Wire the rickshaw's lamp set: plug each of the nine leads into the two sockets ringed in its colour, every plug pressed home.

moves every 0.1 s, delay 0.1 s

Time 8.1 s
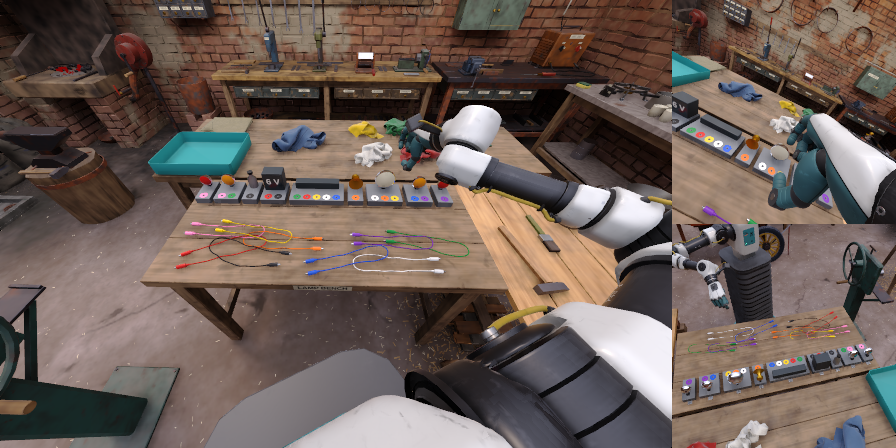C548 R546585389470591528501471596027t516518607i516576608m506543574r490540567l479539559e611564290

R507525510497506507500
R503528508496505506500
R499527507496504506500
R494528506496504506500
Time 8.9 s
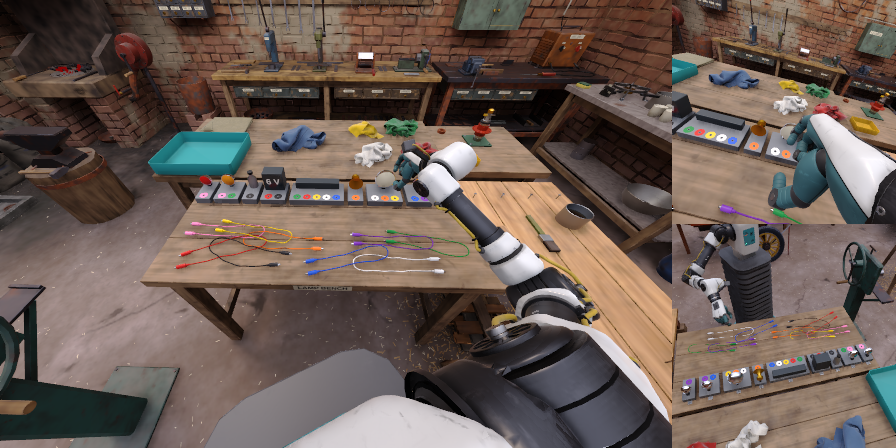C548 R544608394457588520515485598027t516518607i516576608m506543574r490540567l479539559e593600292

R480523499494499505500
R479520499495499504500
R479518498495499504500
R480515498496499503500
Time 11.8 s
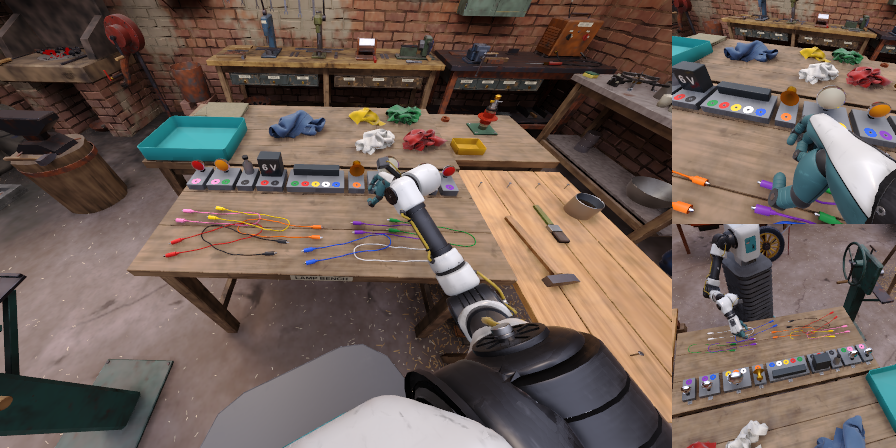C550 R528626389447585506512500599027t516518607i516576608m506543574r490540567l479539559e575614290

R500517499e506518502
R499515499e507518503
R499509499e508515504
R499500499
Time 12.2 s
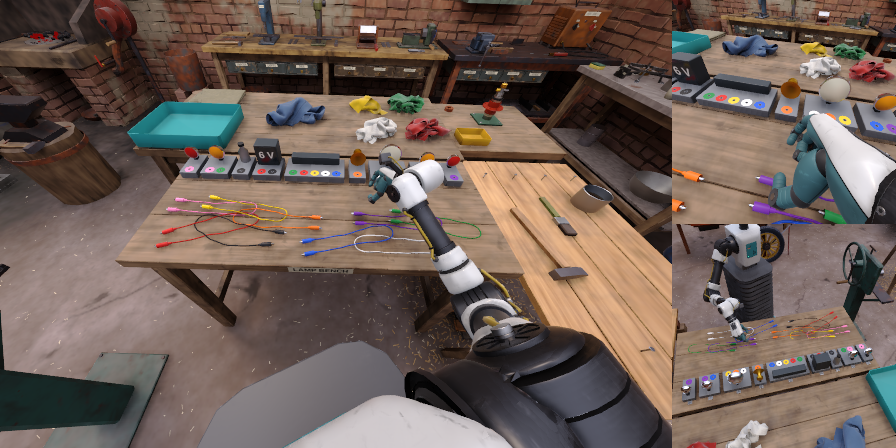C551 R530623386447585506512500599027t516518607i516576608m506543574r490540567l479539559e578613288

hold
hold
hold
hold
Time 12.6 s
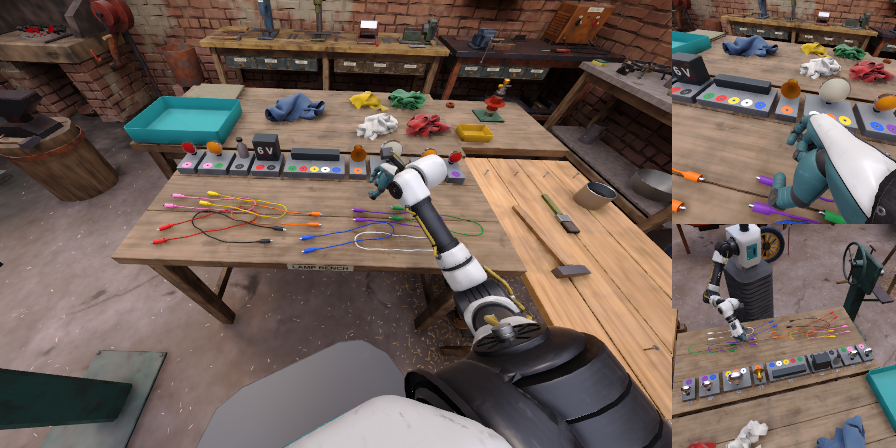C551 R530621386447585506512500599027t516518607i516576608m506543574r490540567l479539559e579613288

R500509497500498500500
R501518496500497500500
R502524495500496500500
R502524495500496500500
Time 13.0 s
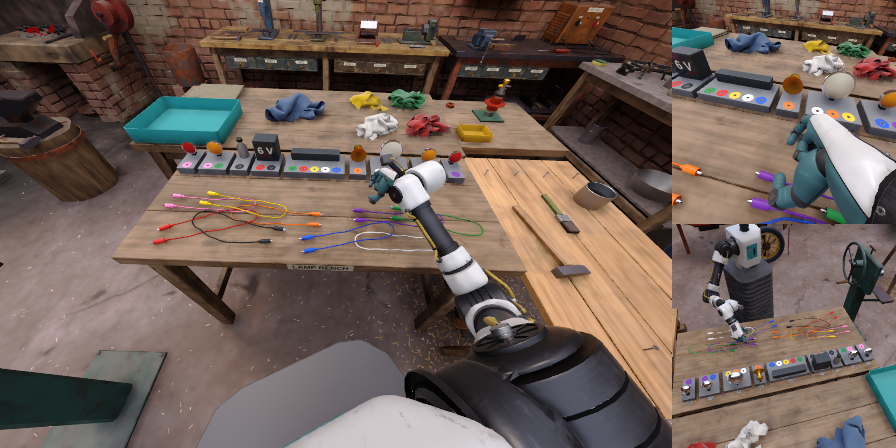C551 R530628385447585504508500600027t516518607i516576608m506543574r490540567l479539559e580614286

R501520495
R501513496
R500506497
hold
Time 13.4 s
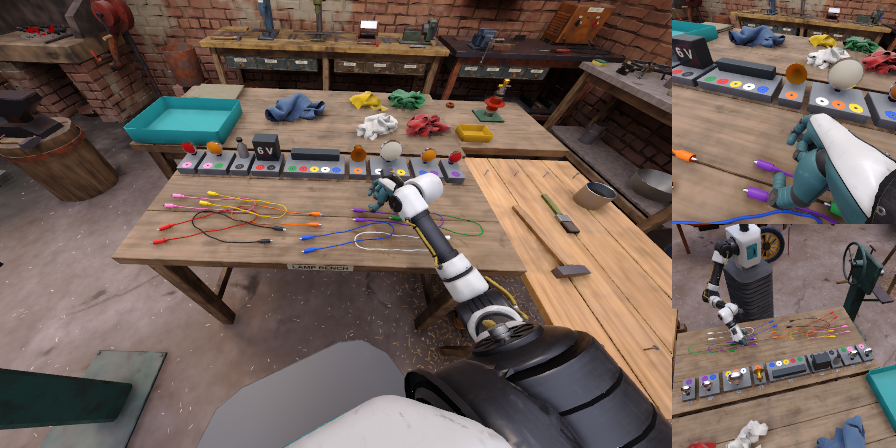C551 R531634384447585503506500600027t516518607i516576608m506543574r490540567l479539559e580615283

hold
hold
R493507500500500499500t501505500i501495500
R486515500500501498500
R484521500i501495500
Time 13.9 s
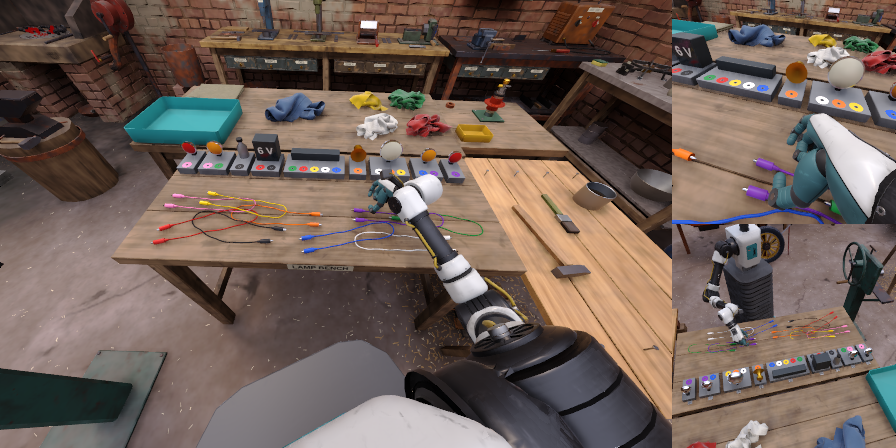C551 R530636384447585503506500600026t516518607i516575608m506543574r490540567l479539559e579616283

R486521500501501498500i500495500
R490519500t500501500i500495500
R494515500t500498500i500499500
R497511500500501500500t500503498i501495498m500500499r500501499
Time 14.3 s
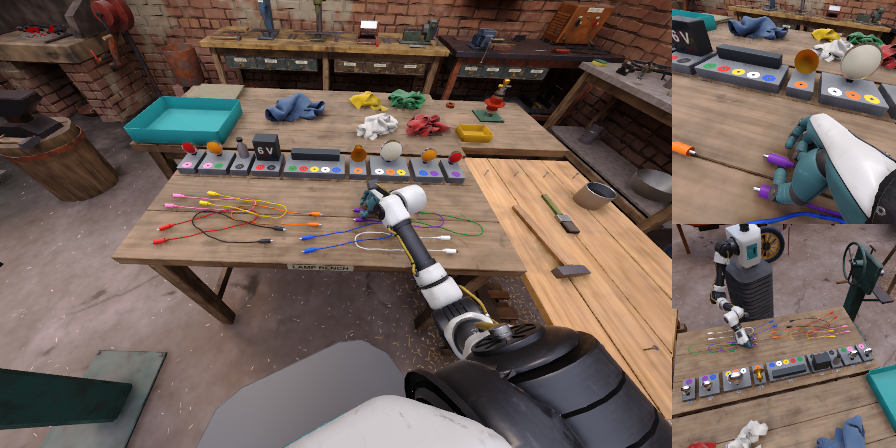C551 R525645384449586504507500600018t517523607i517568608m506543574r490540567l479539559e568622281

R498511498t500511497i502489496m500500497r500500497l500500498
R497511498t500518494i503483492
R498510498t499517494i502486493m500500497r500500497l501500497
Rt496496502i498509504m500500502r500500502l500500502
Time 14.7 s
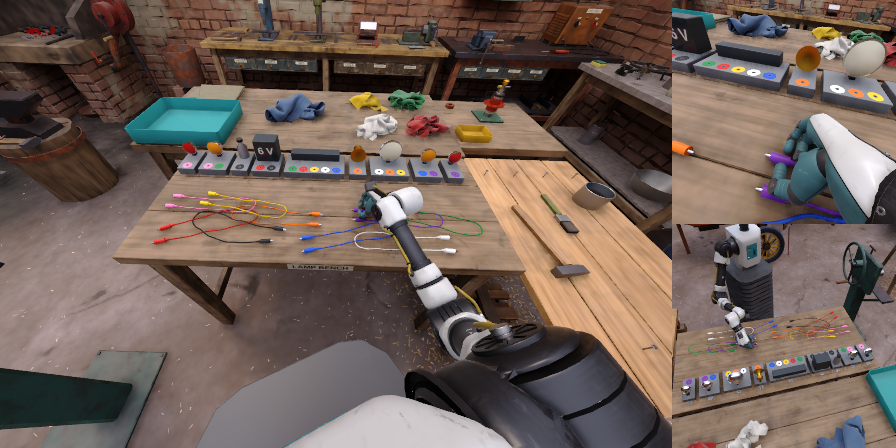C551 R524647386449586504508500600000t521535602i520555602m506543571r490540564l479539558e566623283

Rt495488505r500500502l500500502
Rt495485507i497517508
Rt496488506m500501502l500500501
Rt499496502i499503501
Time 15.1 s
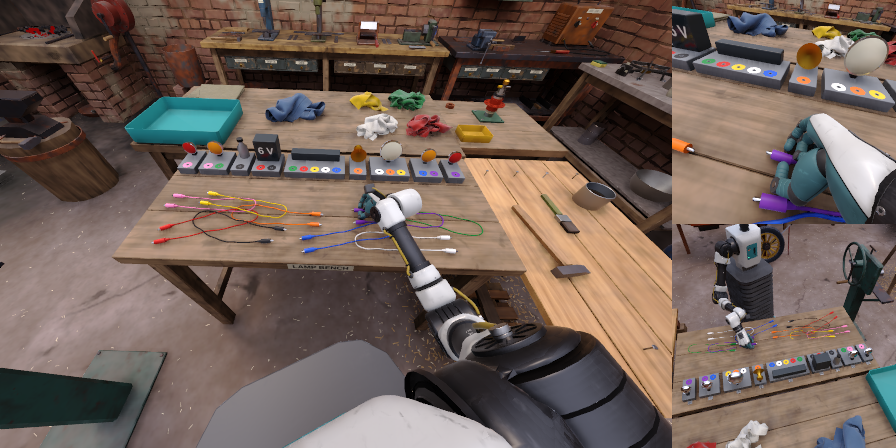C551 R524648385449586504508500600011t517528605i518565607m506543573r490540566l479539559e566623281

R499500498t500499501i500498500
Rt501507499i501491497m500500498r500501498l501501498
R499499498t502514496i503485493m500500497r500500497
Rt502516494i503484492m500500497l501500497
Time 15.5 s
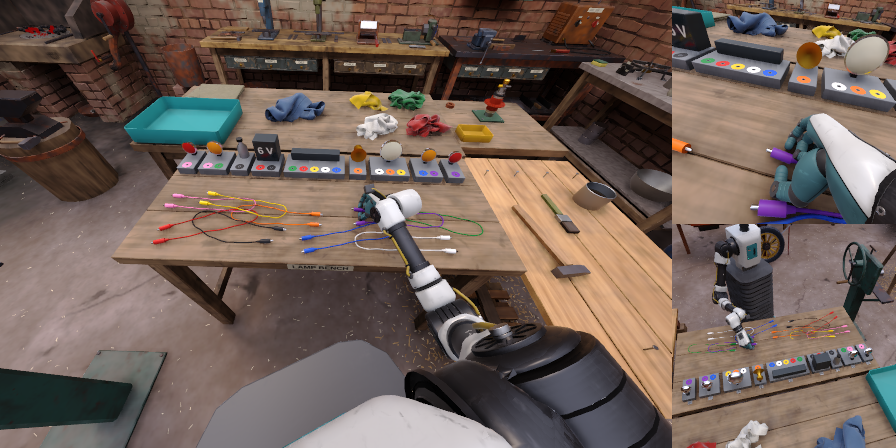C551 R524648385449586504508500600013t517527605i517566607m506544573r490540565l479539559e566623281

Rt500496502i499506503m500500502r500500502l500500502
R500498499t499492503i498509505r500500502l500500502
Rt499491503i498511504l500500502
Rt500495502i499505502m500500502r500500501
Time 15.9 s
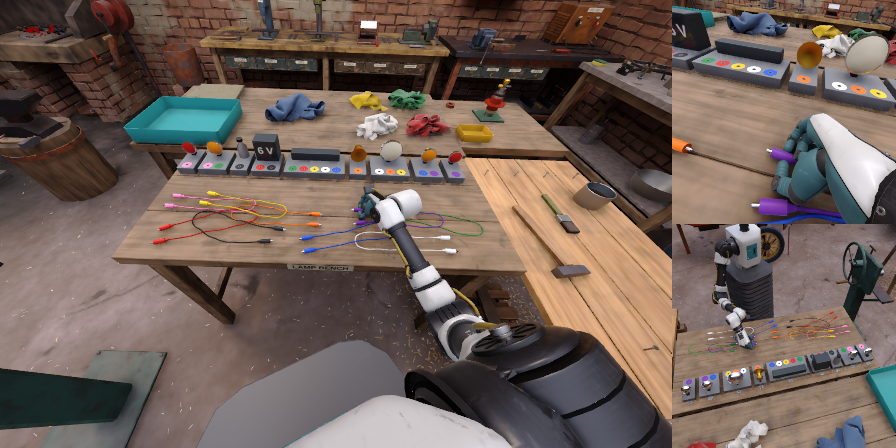C551 R524648385449586504508500600010t517529606i518565608m506544573r490540565l479539559e566623281

R500500498m500500502
hold
hold
R500501499i500500499
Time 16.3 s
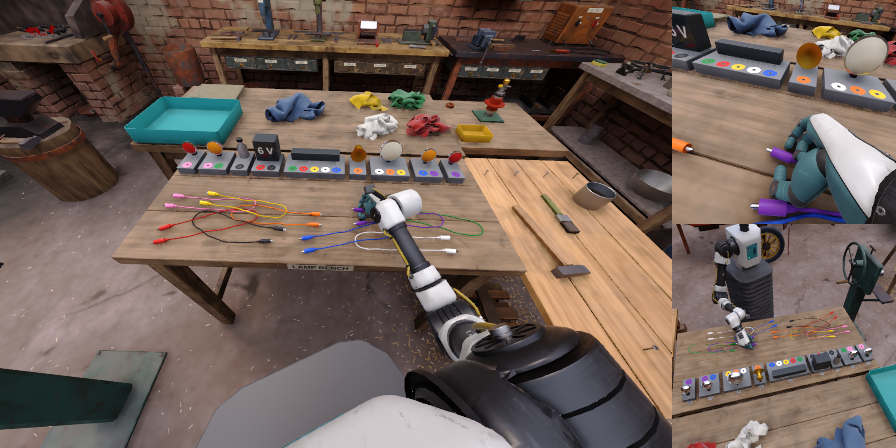C551 R524648385449586505508499600015t518526607i517568608m506543575r490540566l479539559e566623281

Rt499500500
Rt500505500i501495500
R500500499m500500499
hold
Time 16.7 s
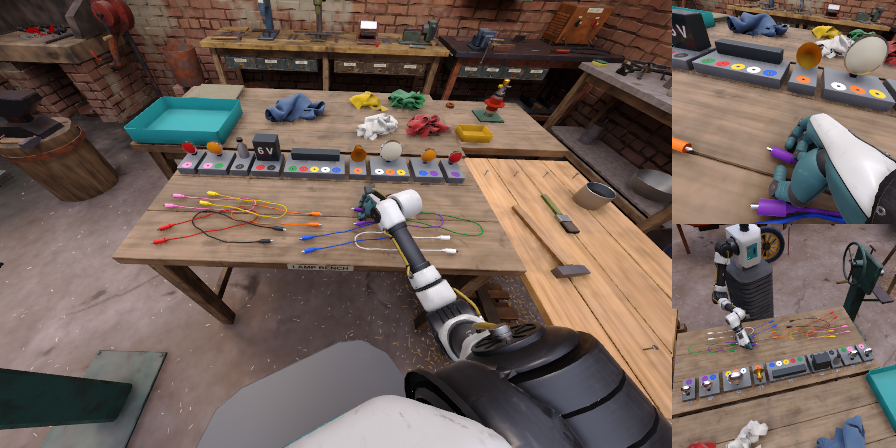C551 R524648385449586504508500600012t518528607i518566608m506544575r490540566l479539559e566623281

Ri500495500
Ri500495500
Rt499502500i500495500m500500501
Rt499503500i501495500
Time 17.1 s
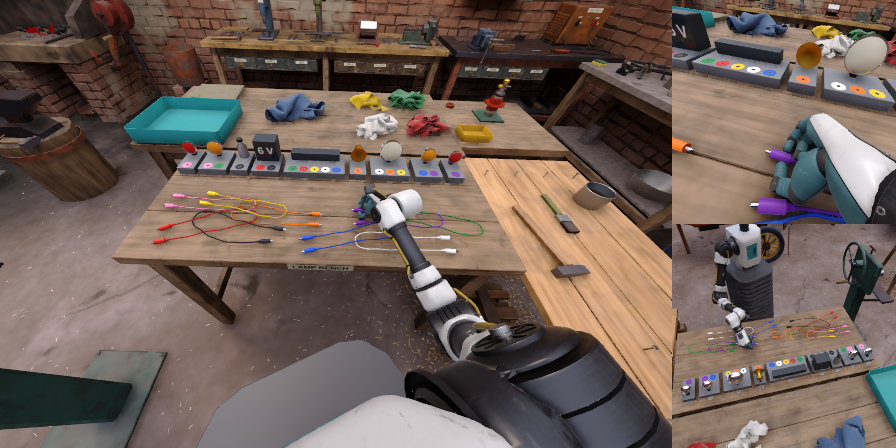C551 R524648385449586504508500600006t518531607i518561608m506543574r490540566l479539559e566623281

Rt499504500i501495500
Rt499500499i500499499
Rt499502498i500497498m500500498r500500499l500500499
Rt500503497i501497497m500500497r500500497l500500497
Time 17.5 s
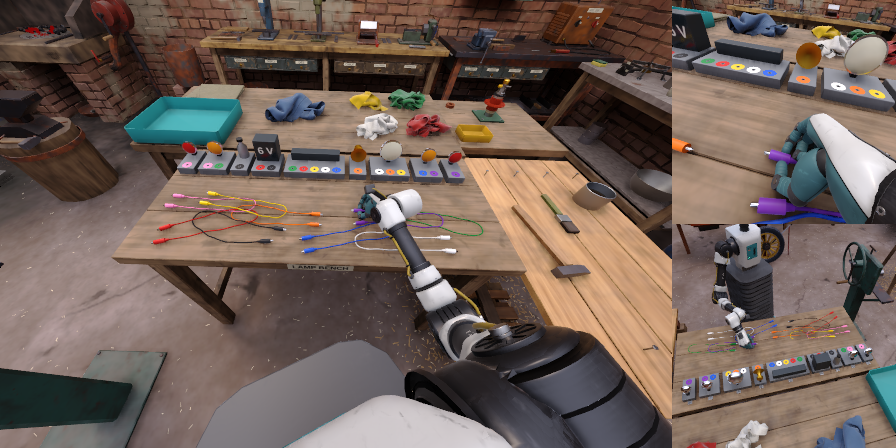C551 R524648385449586505508500600003t518532607i519558609m506543574r490540566l479539559e566623281

Rt500504498i501496498m500500497
Rm500500497r500500497
Rm500500497r500500497l501501498
hold
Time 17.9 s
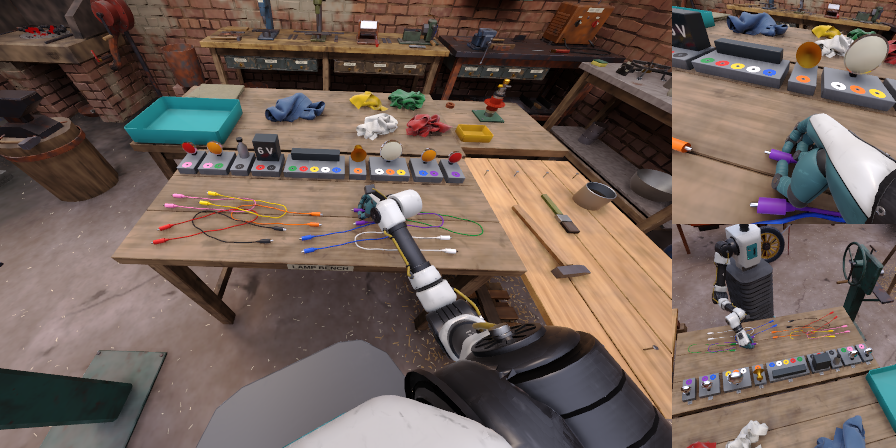C551 R524648385449586504508500600002t518534606i519558608m506544569r490540562l479540556e566623281

R500496498501499499500t500505498i501493497m500500497r500500497l501501498
R500489498503498499500t501509496i502489495m500500497r500501498l500500498
R502481497507496497500t501510495i502489494m500500497r500501497l500500498
R505477495511492493500t501506497i501493496m500500497l500500498
R510479492514488488500t500505498i499495498m500500497r500501498l500501498
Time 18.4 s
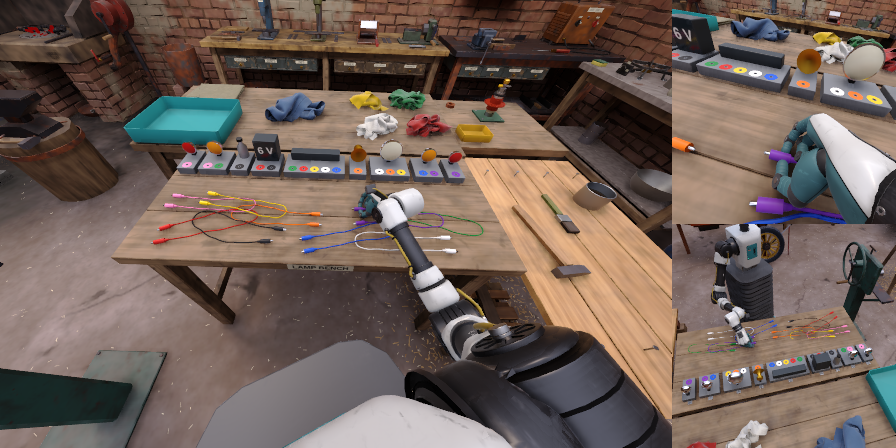C551 R525645384451587507505495600002t518534606i520557608m506544566r490541559l479540553e568622280

R516483489516484482500m500501498
R518487487516483480500m500501498r499501499l500501499
R518489487515484480500t501505497i501494497m500501499r499501499
R515491489512487483500
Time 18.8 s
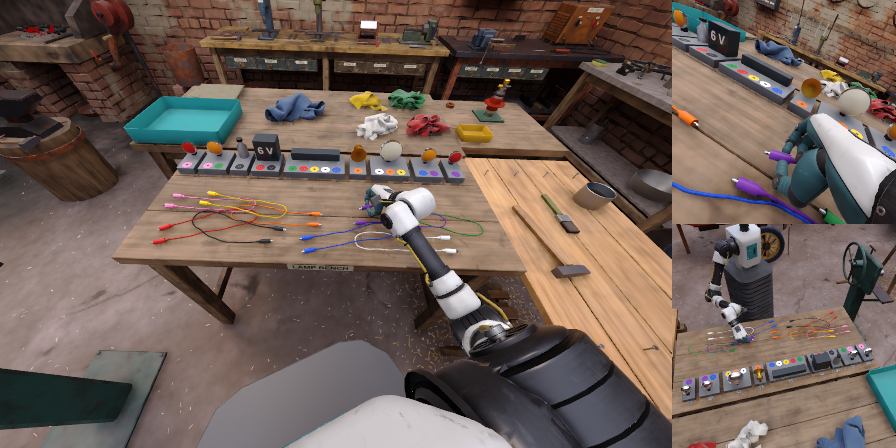C551 R532638380472594520478474594002t518534607i518557608m506545563r490542557l478541551e582618275

R513493491508490486500
R509495493505493490500
R504497496502497495500
hold
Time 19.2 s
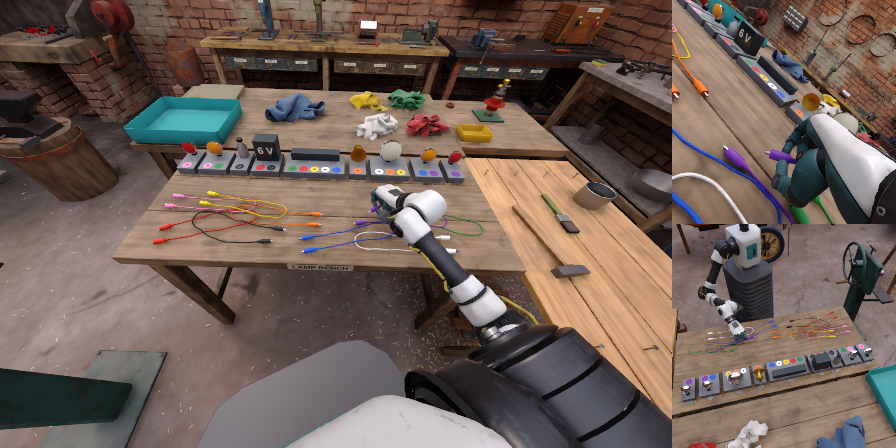C551 R537636378485595527462469587002t518534606i518557608m506545563r490542557l478542551e588615273

hold
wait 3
R499498500
hold
hold
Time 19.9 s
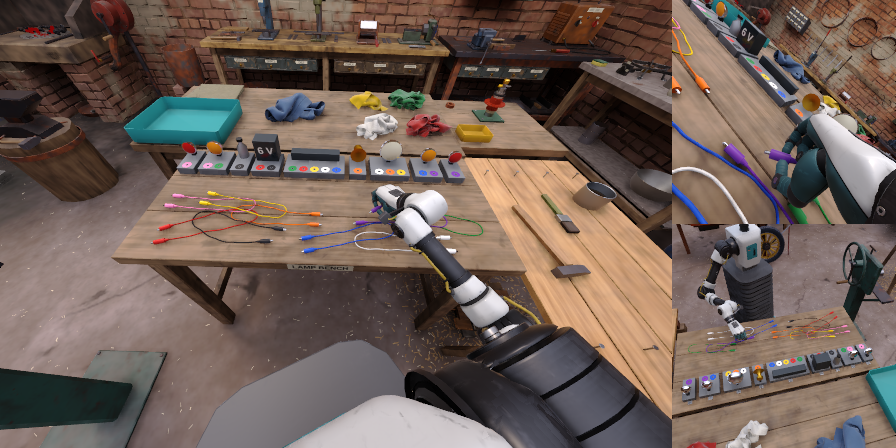C551 R538636378486595527461469587002t518533606i518557608m506545563r490542557l478542551e588615273

hold
B503498497
B511493487
B523486472
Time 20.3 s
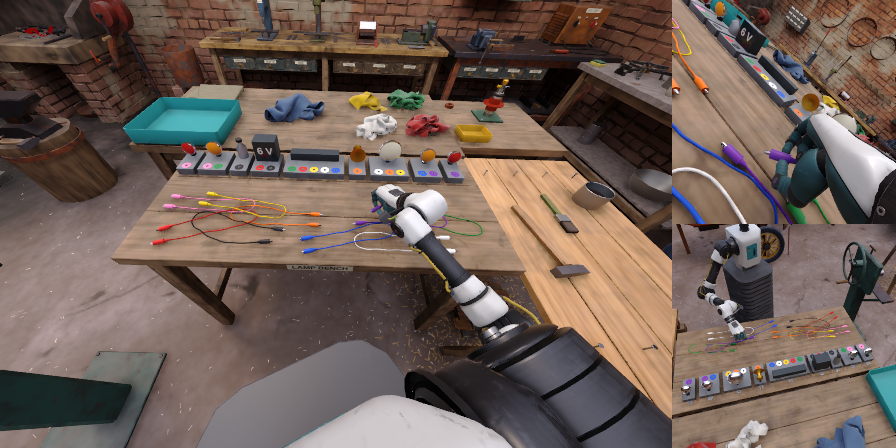C551 R538636378486595527461469587002t518533606i518557608m506545563r490542557l478542551e588615274

B533480460
B537477455
B535478457
B528482466
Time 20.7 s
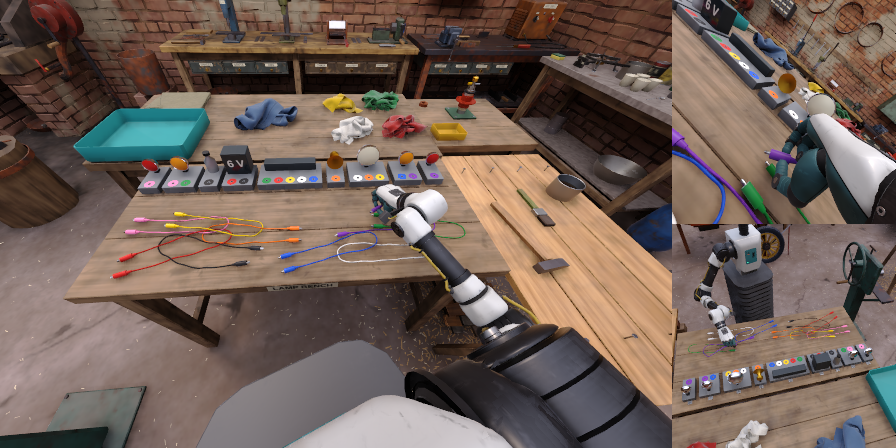C551 R538637378486595527461470587002t518534606i518557608m506545563r490542557l478542551e588614272

B515490481
hold
hold
hold
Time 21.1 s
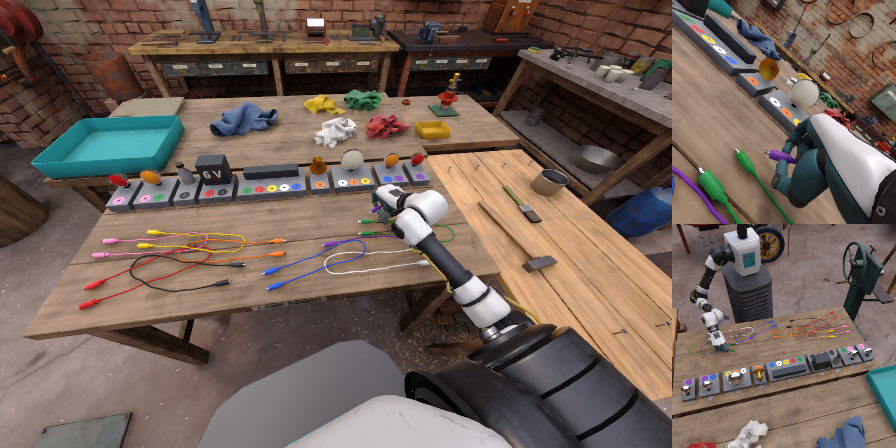C551 R537636377486595527461469587002t518534606i518557608m506545563r490542557l478542551e588614271

hold
hold
hold
hold
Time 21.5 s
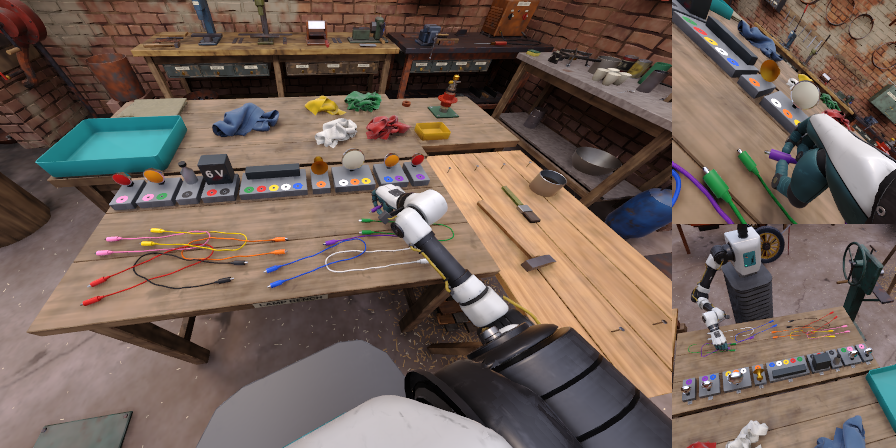C551 R538636378486595527461470587002t518534606i518557608m506545563r490542557l478542551e588615273

hold
R500497499
R503495504502498498500
R507493511504496495500
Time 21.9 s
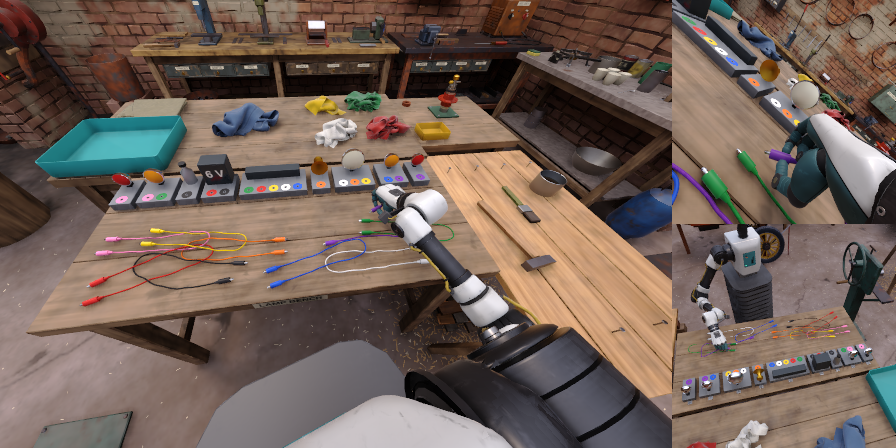C551 R538636379486595528460469586002t518533606i518557608m506545563r490542557l478542551e588614274

R512492518507493492500
R515492523510490489500
R518492527513487485500t500505498i501493496r500501499
R519491528515484482500t501506497i502492495
